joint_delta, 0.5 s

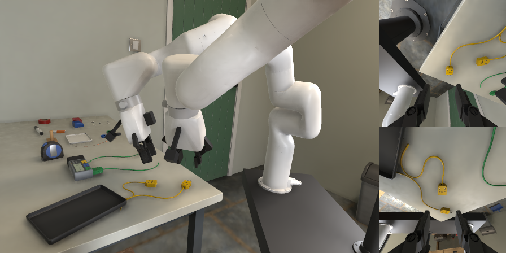R joints 45 28 -32 91 19 86 8, 520 -136 112, -36 -1 -93, 2 -100 0, 46. L joints 38 6 8 120 25 46 104, 389 -78 133, -10 -35 -93, 96 -27 0, 46. Camera 346 529 382, 7 -96 -26, -99 -9 6

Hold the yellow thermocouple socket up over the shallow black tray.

R497524513536512443490500 L500500500500500500499500
